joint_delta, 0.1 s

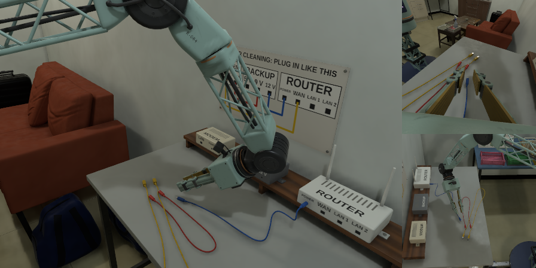R joints 30 73 76 -148 -80 20, 731 -205 87, -27 76 -59, 94 33 0, 28. Torso joints 248. Base. Camera 246 -870 672, 57 70 -44, 78 -63 1

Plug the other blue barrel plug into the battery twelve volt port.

R499513495502507496492 B500500500
